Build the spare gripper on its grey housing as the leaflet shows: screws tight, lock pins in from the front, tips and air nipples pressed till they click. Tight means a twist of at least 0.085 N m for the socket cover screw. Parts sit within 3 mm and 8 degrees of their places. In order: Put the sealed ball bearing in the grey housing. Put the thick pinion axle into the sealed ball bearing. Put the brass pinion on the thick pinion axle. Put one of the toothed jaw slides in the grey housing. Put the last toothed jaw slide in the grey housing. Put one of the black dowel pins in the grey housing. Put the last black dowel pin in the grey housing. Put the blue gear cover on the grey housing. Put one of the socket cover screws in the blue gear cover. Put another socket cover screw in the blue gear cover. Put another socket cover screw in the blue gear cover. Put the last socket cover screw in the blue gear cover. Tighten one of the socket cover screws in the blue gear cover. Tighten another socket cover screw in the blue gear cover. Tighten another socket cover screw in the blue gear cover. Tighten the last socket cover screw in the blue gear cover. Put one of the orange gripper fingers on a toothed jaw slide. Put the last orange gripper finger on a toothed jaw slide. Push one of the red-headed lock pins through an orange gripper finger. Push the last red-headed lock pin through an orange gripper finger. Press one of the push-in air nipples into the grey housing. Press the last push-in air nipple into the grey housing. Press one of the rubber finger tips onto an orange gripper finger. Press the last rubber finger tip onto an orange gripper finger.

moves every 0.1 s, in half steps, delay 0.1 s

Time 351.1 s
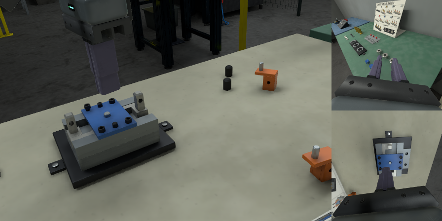C531 R473545347500600500433500574000e419447388 L643525457591538484471532410029e616481549

R489502506500396500500e486500502
R489504506500394500500e484504501
R489504506500394500500e486502502
R489504506500396500500e486502502
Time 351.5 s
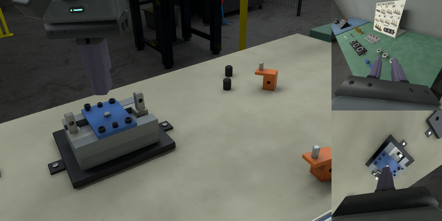C531 R471546348500600500400500503000e416448389 L643525457591538484471532410029e616481549

R489502506500396500500e488498502
R489504506500396500500e486502502
R489506506500394500500e488500502
R489506508500394500500e486506502
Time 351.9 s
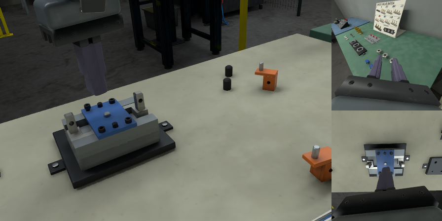C531 R468547350500600500427500431000e414448389 L643525457591538484471532410029e616481549

R489504506500396500500e488502502
R487508508500396500500e486506502
R489508506500396500500e486504502
R489508506500396500500e486508502
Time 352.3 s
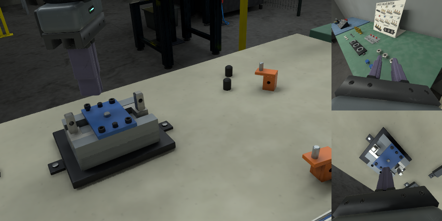C531 R466548351500600500499500400000e410448390 L643525457591538484471532410029e616481549

R489508506500400500500e488504502
R489510506500406500500
R491508505500420500500
R493508505500436500500
